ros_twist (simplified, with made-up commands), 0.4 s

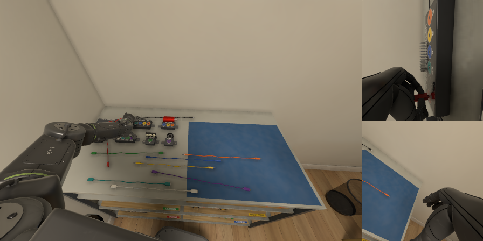R 341 -420 365, 1 0 -100, 100 1 1, 81, tips 13 -10 103, 18 89 104, 3 90 105, -11 90 102, -24 88 86. L 620 496 33, 22 70 -68, -97 17 -15, 0, tips 10 -33 89, 15 -51 93, 5 -37 53, -9 -36 47, -19 -35 43. Base. Head 14 47. Camera 126 16 675, 66 16 -73, 23 -97 0

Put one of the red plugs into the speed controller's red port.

right_twist: {linear: {x: -0.001, y: -0.001, z: 0.000}, angular: {x: 0.00, y: 0.00, z: 0.00}}
right_gripper: {position: 0.081}
right_thumb: {thumb_x: 0.000, thumb_y: 0.000, thumb_z: 0.000}
right_index: {index_x: 0.000, index_y: 0.000, index_z: 0.000}
right_middle: {middle_x: 0.000, middle_y: 0.000, middle_z: 0.000}
right_ring: {ring_x: 0.000, ring_y: 0.000, ring_z: 0.000}
right_little: {little_x: 0.000, little_y: 0.000, little_z: 0.000}
left_twist: {linear: {x: -0.001, y: 0.000, z: -0.001}, angular: {x: 0.00, y: 0.00, z: 0.00}}
left_gripper: {position: 0.000}
left_thumb: {thumb_x: 0.000, thumb_y: 0.002, thumb_z: 0.005}
left_index: {index_x: 0.000, index_y: 0.000, index_z: 0.000}
left_middle: {middle_x: 0.000, middle_y: 0.000, middle_z: 0.000}
left_ring: {ring_x: 0.000, ring_y: -0.002, ring_z: 0.001}
left_little: {little_x: 0.000, little_y: 0.000, little_z: 0.000}
cmd_vel: {linear: {x: 0.000, y: 0.000}, angular: {z: 0.000}}
head: {pan: 0.00, tilt: 0.00}
